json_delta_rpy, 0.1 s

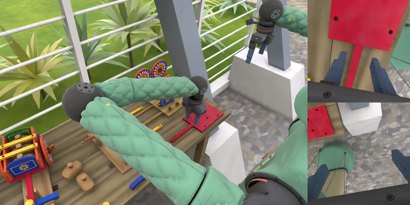R 450 -439 303, 0 0 -100, 0 -100 0, 110. L 527 -120 42, 0 0 -100, -100 0 0, 42. Base. Camera 103 526 833, 54 -50 -67, -68 -73 0

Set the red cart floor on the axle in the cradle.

{"right": {"position": {"x": -0.4, "y": -0.1, "z": 0.1}}, "left": {"position": {"x": 0.5, "y": 0.2, "z": -10.4}}}
